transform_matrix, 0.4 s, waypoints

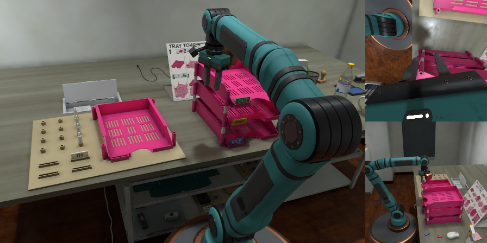R 355 -64 281, 0 -1 -100, 98 21 -1, 42. Camera -484 514 734, 75 -41 -52, -46 -89 4
matrix: -0.209 0.978 -0.003 0.355 0.978 0.209 -0.012 -0.064 -0.011 -0.005 -1.000 0.281; gripper: 0.042

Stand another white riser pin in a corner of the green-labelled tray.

matrix: -0.566 0.824 -0.005 0.424 0.824 0.566 0.004 0.086 0.006 -0.002 -1.000 0.232
